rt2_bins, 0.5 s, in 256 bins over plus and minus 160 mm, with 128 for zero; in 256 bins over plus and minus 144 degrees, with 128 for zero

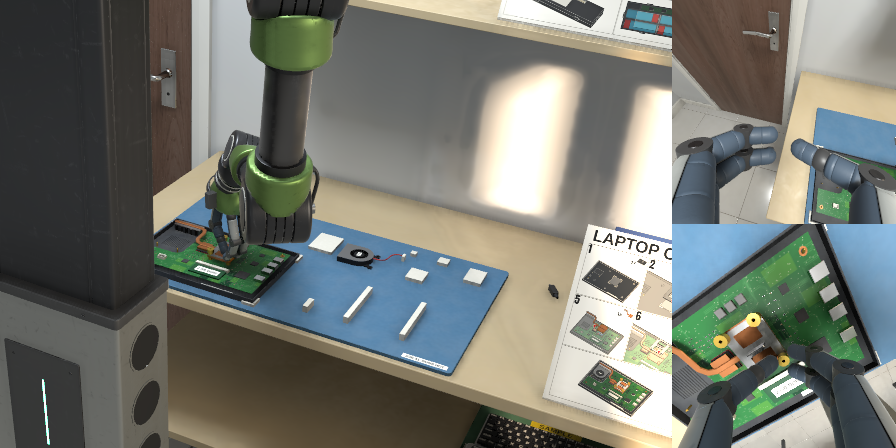R 443 69 900, -2 -6 -100, -45 -89 6, 9, tips 0 -15 145, 12 12 146, -12 11 146. L 461 371 1152, 71 15 -68, 18 -98 -2, 12, tips 0 15 129, 12 -14 130, -12 -14 131. Base. Camera -997 -737 1854, 82 33 -47, 41 -91 7

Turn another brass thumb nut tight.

0 126 128 129 128 128 181 238 128 128 128 128 128 128 128 128 128 128 128 128 128 128 128 230 128 128 128 128 128 128 128 128 128 128 128 128
